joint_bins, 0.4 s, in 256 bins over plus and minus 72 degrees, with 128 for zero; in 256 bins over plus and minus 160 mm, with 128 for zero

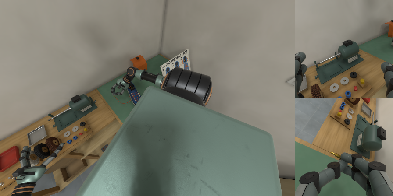R joints -2 42 90 83 -60 -21, 518 -340 1021, 47 57 -67, 83 -3 56, 0, tips 0 -2 143, 12 3 145, -12 2 145. L joints 5 12 87 86 -53 -1, 588 133 1075, 62 -76 -19, -78 -58 -20, 126, tips 0 75 145, 12 -74 147, -12 -74 147. Torso joints 901. Base. Head -62 57. Camera 85 -63 1649, 25 -48 -84, -89 -46 0

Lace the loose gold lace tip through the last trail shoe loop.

118 112 112 122 143 64 0 128 128 128 128 128 128 128 128 128 128 128 128 128 128 128 255 128 128 128 128 128 128 128 128 128 128 128 128 128 128 128
